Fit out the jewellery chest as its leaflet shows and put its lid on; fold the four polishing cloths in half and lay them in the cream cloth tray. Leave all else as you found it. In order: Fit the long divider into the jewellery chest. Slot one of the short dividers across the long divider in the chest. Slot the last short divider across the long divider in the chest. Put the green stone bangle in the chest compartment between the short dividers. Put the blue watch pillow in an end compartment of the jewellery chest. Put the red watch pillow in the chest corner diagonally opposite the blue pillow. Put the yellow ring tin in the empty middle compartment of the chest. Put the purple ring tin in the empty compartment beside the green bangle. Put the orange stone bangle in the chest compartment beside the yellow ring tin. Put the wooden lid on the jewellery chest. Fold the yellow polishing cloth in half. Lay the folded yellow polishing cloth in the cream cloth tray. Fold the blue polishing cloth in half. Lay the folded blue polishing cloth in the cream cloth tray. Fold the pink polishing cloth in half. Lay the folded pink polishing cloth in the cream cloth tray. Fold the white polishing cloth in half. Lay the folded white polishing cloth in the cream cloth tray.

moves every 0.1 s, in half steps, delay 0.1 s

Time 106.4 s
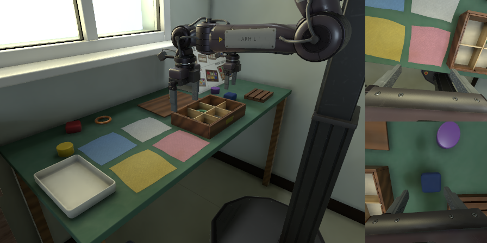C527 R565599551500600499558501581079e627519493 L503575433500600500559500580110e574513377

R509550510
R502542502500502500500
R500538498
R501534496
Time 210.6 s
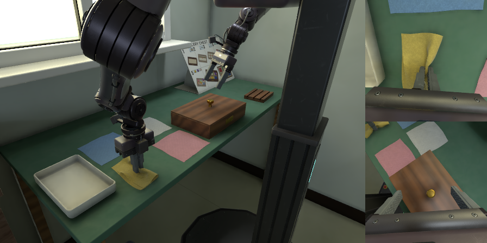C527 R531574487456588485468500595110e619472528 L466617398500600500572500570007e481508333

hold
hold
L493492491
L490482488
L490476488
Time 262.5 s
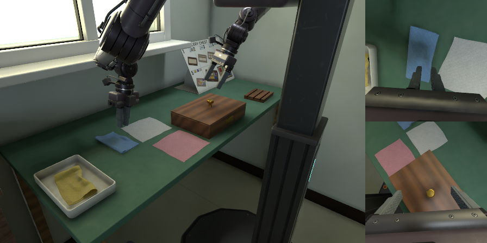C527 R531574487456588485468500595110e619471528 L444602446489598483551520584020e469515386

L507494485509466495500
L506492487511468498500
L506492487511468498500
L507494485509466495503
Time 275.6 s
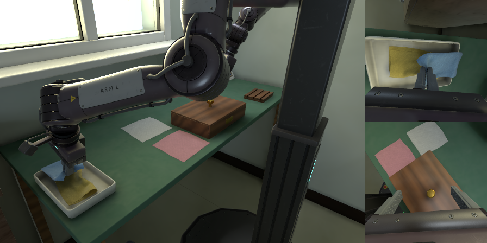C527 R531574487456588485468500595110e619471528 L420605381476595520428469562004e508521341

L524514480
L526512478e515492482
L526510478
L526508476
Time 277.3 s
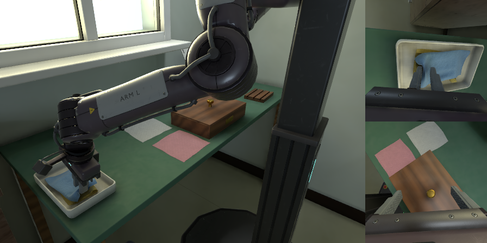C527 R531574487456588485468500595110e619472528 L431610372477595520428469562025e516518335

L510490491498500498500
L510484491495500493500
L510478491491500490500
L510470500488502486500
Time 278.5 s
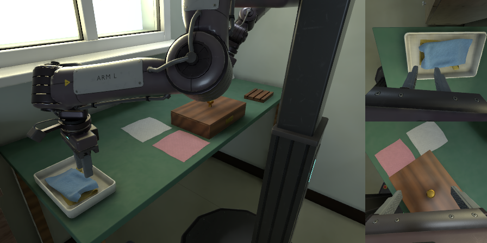C527 R531574487456588485468500595110e619472528 L436598374495600505431493572036e508520338

hold
hold
hold
L487502518500498500497
L476504537498496498494
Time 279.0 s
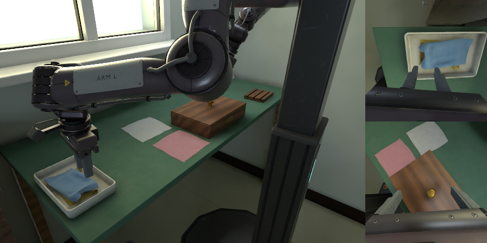C527 R531574487456588485468500595110e619472528 L436598374495600505431493572036e508520338

L470506546498496498500
L468506545498494498496
L470506544496494497500
L472506544496494497497
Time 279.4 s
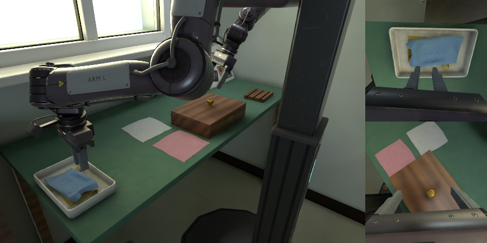C527 R531574487456588485468500595110e619472528 L429600383497600503428495570027e500523346

L471506542498494498500
L471506542498496498497
L470506544498496498500
L473504540498494498500
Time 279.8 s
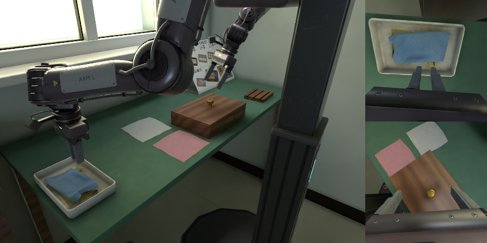C527 R531574487456588485468500595110e619471528 L423601393499600501426499567021e492524355

L484502524
hold
hold
hold
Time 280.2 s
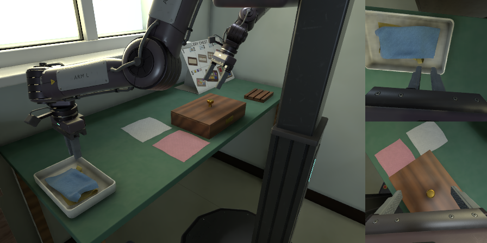C527 R531574487456588485468500595110e619471528 L419602399500600500424500565021e487524360

L512500490500500500479e502498486
L521504481e513498480
L526508476e522500477
L528512476
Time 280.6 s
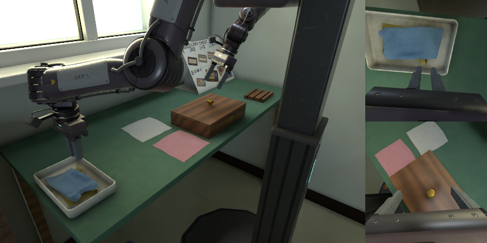C527 R531574487456588485468500595110e619471528 L421603396500600500424500565021e489524357

L521518481
L514524486
L505526495
L500526500
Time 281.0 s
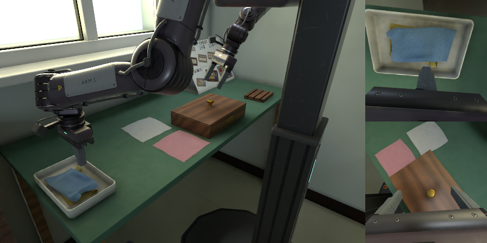C527 R531574487456588485468500595110e619471528 L425606393500600500424500565000e492524353

L493518507
L486512512
L484508513
L486508514
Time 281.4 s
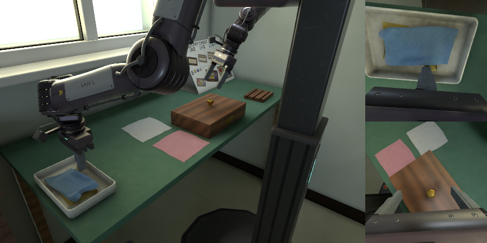C527 R531574487456588485468500595110e619471528 L424611394500600500424501565000e490523355

L486508514
L486510512
L486510512
L488508510
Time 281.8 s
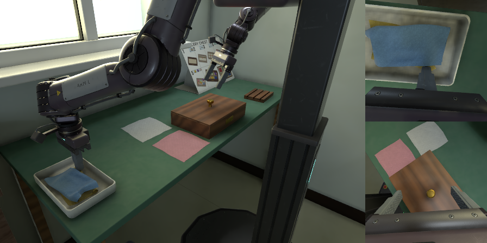C527 R531574487456588485468500595110e619471528 L420614397501600500424501565000e486523358

L492508509
L493506507
L493502507
L493502505
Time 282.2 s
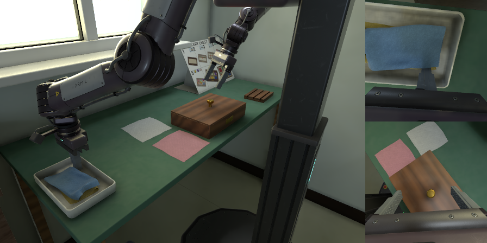C527 R531574487456588485468500595110e619471528 L418616399500600500424500565000e483522360

L495502503
hold
hold
hold
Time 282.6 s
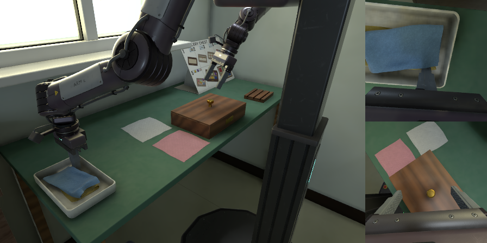C527 R531574487456588485468500595110e619471528 L416616400500600500424500565000e482522362

L504494499
L504486499
L504476499
L506466499
L509456497
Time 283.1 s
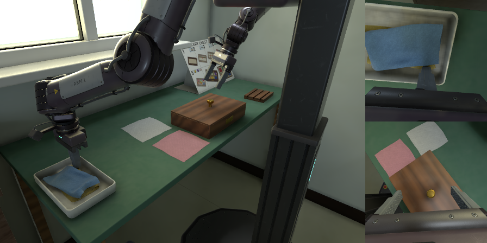C527 R531574487456588485468500595110e619471528 L417613400500600500424500565000e483522361

L514452490500502500520
L517450483500506500500e516504490
L518450477500512500500
L519456473500516500500
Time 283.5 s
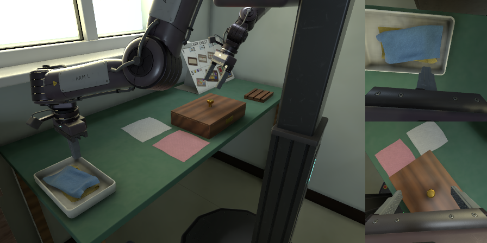C527 R531574487456588485468500595110e619471528 L420603399500600500425500566003e488524359

L522466475500518500500
L515480484500514500500
hold
hold
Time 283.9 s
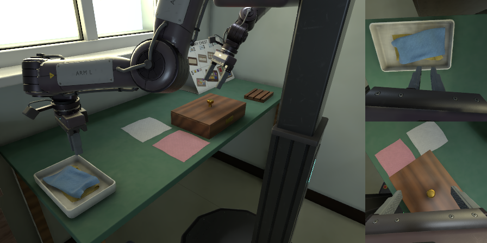C527 R531574487456588485468500595110e619471528 L423595394499600500434499575020e491524357

hold
hold
L509504481500492500505
L518508464500482500511
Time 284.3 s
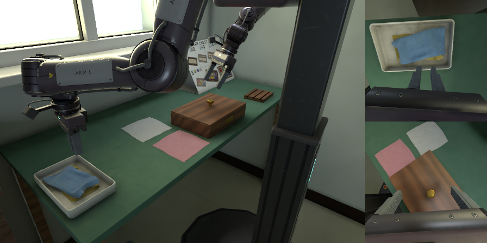C527 R531574487456588485468500595110e619471528 L423596394500600500434500575020e491524357

L521510459500480500500
L519512459500480500516
L519512461500480500500
L519512461500482500504
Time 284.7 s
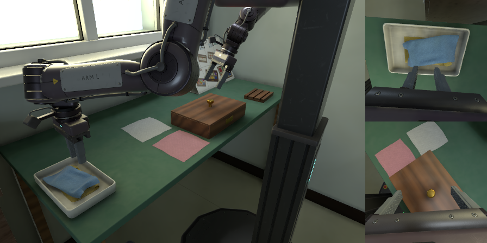C527 R531574487456588485468500595110e619471528 L427598386500600500424500565036e497525353

L518516464500484500500
L517520468500486500500
L514528476500492500500
L511532486
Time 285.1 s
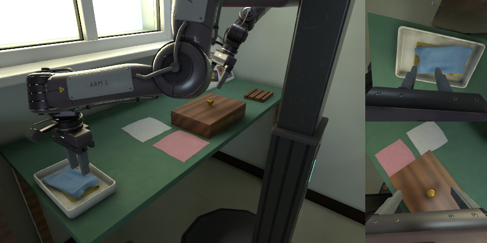C527 R531574487456588485468500595110e619471528 L431602378500600500416500555040e502524349

L507522493
L503506496
hold
hold
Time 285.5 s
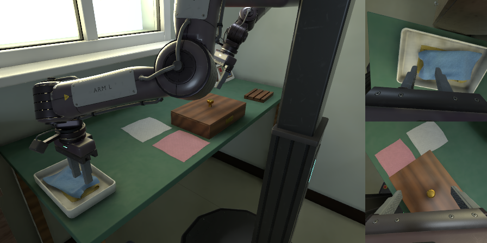C527 R531574487456588485468500595110e619471528 L432606376500600500416500554040e503523347

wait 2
L502500502
hold
L502498500
hold
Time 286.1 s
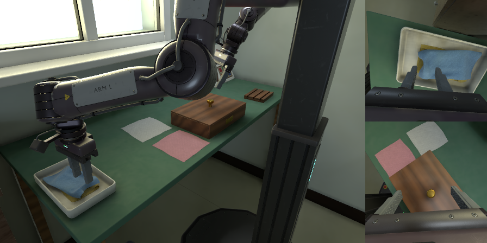C527 R531574487456588485468500595110e619471528 L432606377500600500416500554040e503523347

hold
L498512498500498500497
L494526497
L496528497
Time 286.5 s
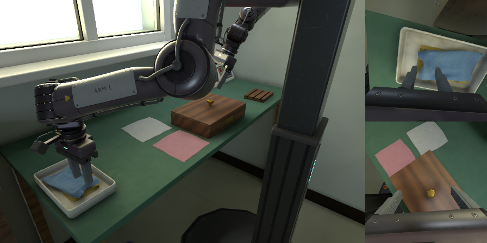C527 R531574487456588485468500595110e619471528 L432608376500600500416500554040e503523347

L500522500
L502516498
L502512498
hold
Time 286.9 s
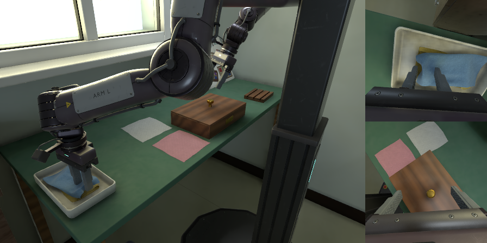C527 R531574487456588485468500595110e619471528 L431613376500600500415500553037e501523346

L500504498
hold
L502500500500500500497
L502498500
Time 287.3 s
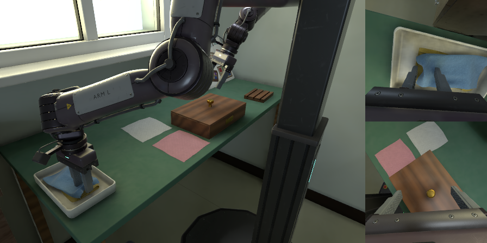C527 R531574487456588485468500595110e619471528 L431614376500600500415500553037e501523346

L502498498500500500493
hold
hold
hold
L502500498500500500496
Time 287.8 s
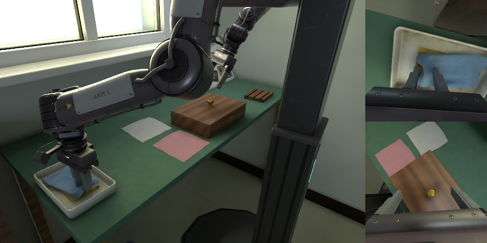C527 R531574487456588485468500595110e619471528 L431614376500600500415500553030e501523346

hold
L502498498500500500496
L502498498
L502498498500500500495
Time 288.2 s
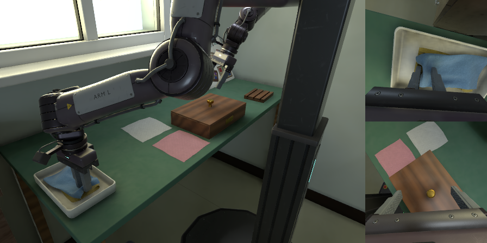C527 R531574487456588485468500595110e619471528 L431614376500600500415500553022e501523346

L502500498
hold
hold
L502498498500500502496
hold
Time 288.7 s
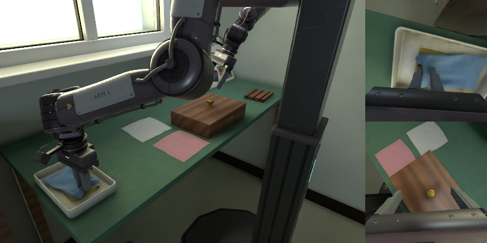C527 R531574487456588485468500595110e619471528 L432614376500600500415501553017e501523346

hold
hold
L500500498502500500493
L500500498502500500493
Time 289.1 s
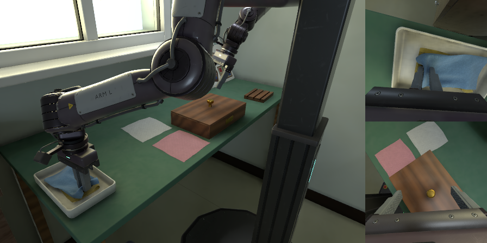C527 R531574487456588485468500595110e619471528 L432614376500600499415500553013e502523346

L502498498
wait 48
L502500498
hold
hold
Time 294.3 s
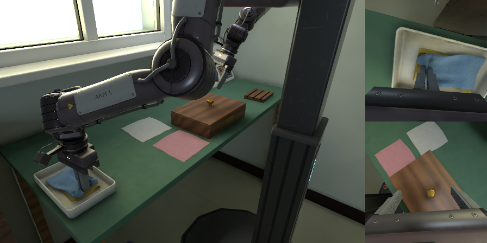C527 R531574487456588485468500595110e619471528 L432614376500600500415499553005e502523345

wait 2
L500492500
L498484502
L491474505500502502500
L486464510501502504500e494500501
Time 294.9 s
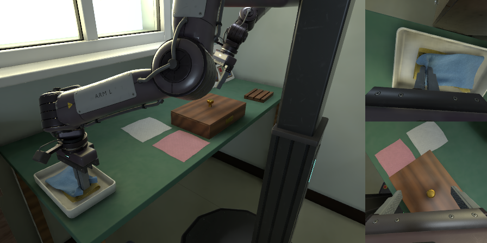C527 R531574487456588485468500595110e619471528 L432612376500600500415499553005e502523346

L486460512503502505500e494500501
L484460510503502505500
L484462510503500505500
L482464511505500505500
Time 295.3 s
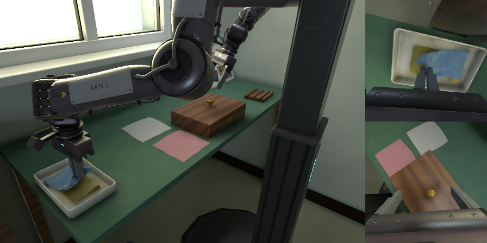C527 R531574487456588485468500595110e619472528 L428604378496600502416496555005e502523346

L480464513505502505500
L479466515505504507500
L477468514505504507500
L475468514505504507500
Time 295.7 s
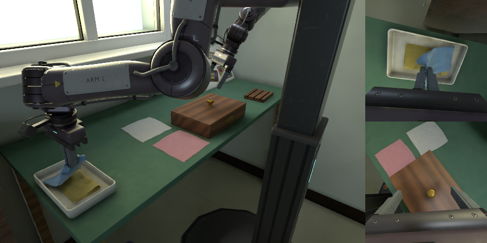C527 R531574487456588485468500595110e619471528 L424597381492600505418490556005e501524348

L473468516505504507500
L475470516505504507500
L473472518505504507500
L472476520505504507500
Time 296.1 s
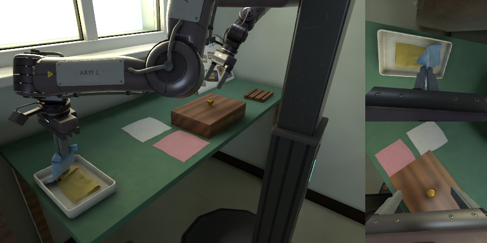C527 R531574487456588485468500595110e619471528 L418590385487599509420484558005e498524350

L470478523505504507500
L470480523507504509500
L470480523507504509500
L472478524507504507500
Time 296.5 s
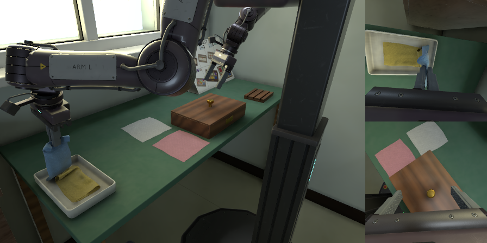C527 R531574487456588485468500595110e619471528 L411585390482597514423477559005e495524351

L478474523505504507500
L482470521503504507500
L487466520503504505500
L487466518504504503500
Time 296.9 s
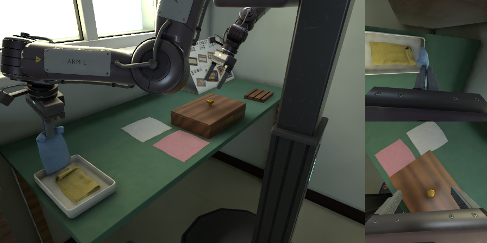C527 R531574487456588485468500595110e619471528 L405580395477596518426471561005e492523353

L494478511
L499492504e492496497
Le497498493
hold
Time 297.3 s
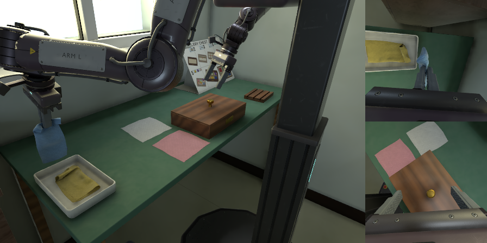C527 R531574487456588485468500595110e619471528 L404575398477595520427469562005e489523355

hold
hold
hold
hold
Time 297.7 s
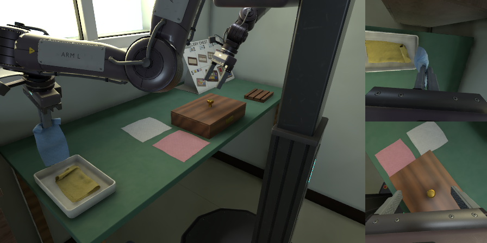C527 R531574487456588485468500595110e619471528 L404575398477595520427469562005e489523355

hold
hold
hold
hold
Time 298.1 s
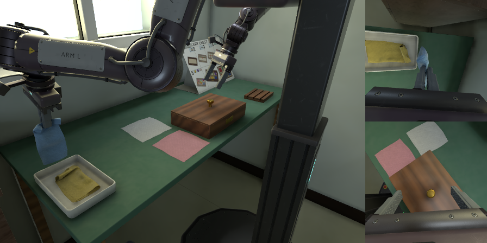C527 R531574487456588485468500595110e619471528 L404575398477595520427469562005e489523355

hold
hold
hold
hold
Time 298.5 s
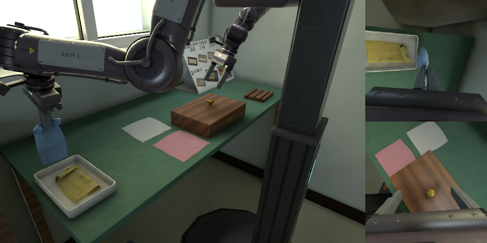C527 R531574487456588485468500595110e619471528 L404575398477595520427469562005e489523355

hold
hold
hold
hold
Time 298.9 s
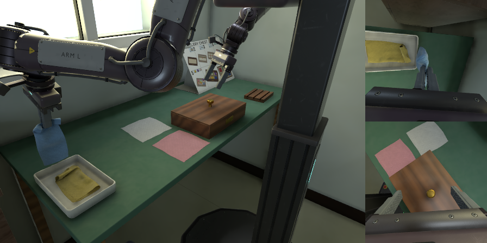C527 R531574487456588485468500595110e619471528 L404575398477595520427469562005e489523355

hold
hold
hold
hold
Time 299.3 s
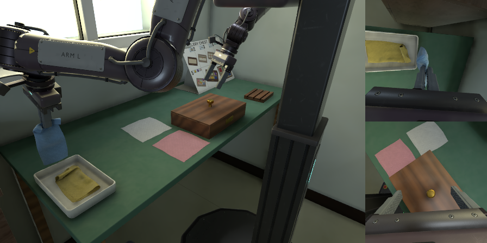C527 R531574487456588485468500595110e619471528 L404575398477595520427469562005e489523355

L505498517
L510498536
L513498545
L513500545
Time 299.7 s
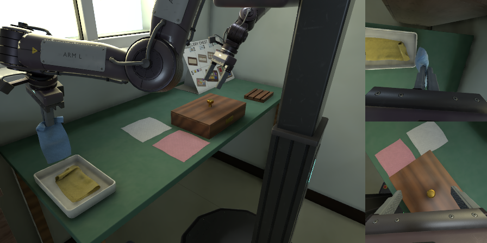C527 R531574487456588485468500595110e619471528 L404575402477595520427470562005e489524357

L511498542
L512498540
L513500543
L514500541
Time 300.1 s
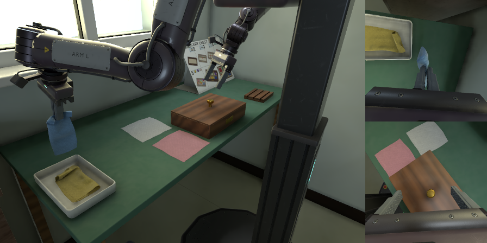C527 R531574487456588485468500595110e619471528 L407575411477595520427470562005e489525361

L516502539
L518504539
L518508537
L520510536
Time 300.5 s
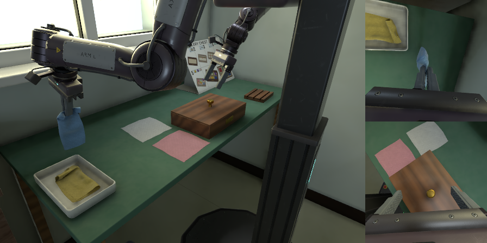C527 R531574487456588485468500595110e619471528 L410576421477595520427470562005e490526364

L522510536
L522510536
L521514532
L520518528
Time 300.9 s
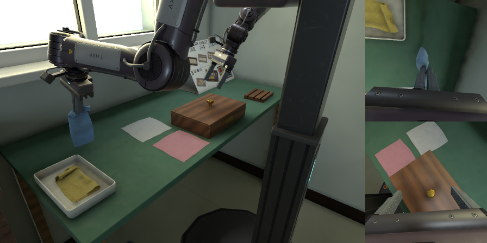C527 R531574487456588485468500595110e619471528 L414579429477595520427470562005e491526365

L519524521
L518528513
L521522497
L523516482e509496471
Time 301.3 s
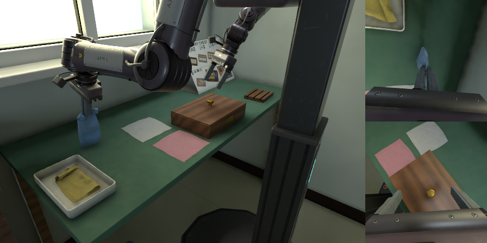C527 R531574487456588485468500595110e619471528 L418584434477595519427470562005e492526363

L526514476
L526514476
L526514478
L526514478
